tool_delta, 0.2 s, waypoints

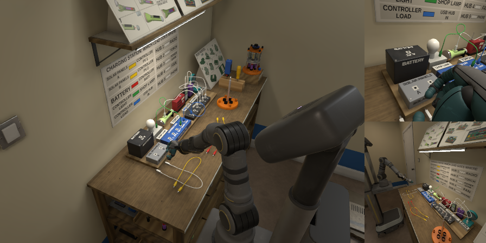R -75 843 868, -57 82 -7, -13 0 99, 13, tips 14 21 91, 14 57 91, 5 36 62. Base. Camera 1002, 0 60 80, 100 0 0

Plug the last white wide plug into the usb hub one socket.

R495502508487505519499t500500500i500500500m500500501 B500500500
